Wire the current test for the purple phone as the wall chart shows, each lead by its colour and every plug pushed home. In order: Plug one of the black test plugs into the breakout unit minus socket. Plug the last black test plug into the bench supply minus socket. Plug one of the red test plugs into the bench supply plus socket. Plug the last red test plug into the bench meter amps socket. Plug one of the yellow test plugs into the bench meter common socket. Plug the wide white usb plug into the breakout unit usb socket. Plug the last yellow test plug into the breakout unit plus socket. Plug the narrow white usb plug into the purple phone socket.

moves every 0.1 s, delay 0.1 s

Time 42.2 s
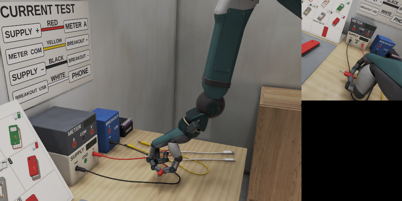C519 R509609428489592462416511553000t518535606i519555608m507545563e566474435

R486474502487520494500
R487474501488520494500
R485474501488521494500
R482480501488521494500
R479486501489521493500
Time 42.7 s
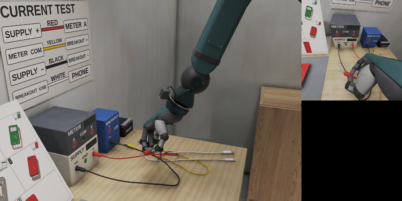C519 R501594428481582446444536575001t518535607i519555609m507545563e573465435

R474493501489521493500
R471498501490522493500
R470501501491522494500
R469502500491522494500
R470504500492522494500
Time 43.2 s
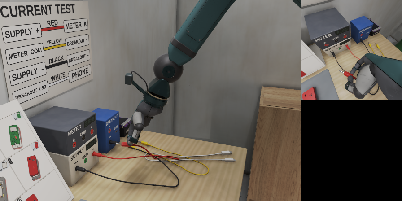C519 R486590428467573441483557580001t517535607i518556609m507545563e569469434

R470505500492522494500
R469506501493521494500
R469507502495519495500
R472505504497513497500
R476503506499507498500
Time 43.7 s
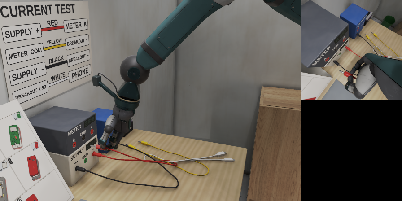C519 R468593429452570447522568570001t517535607i518556609m507545563e559482433

R482501507
R488501505
R494500503500500501500
hold
hold
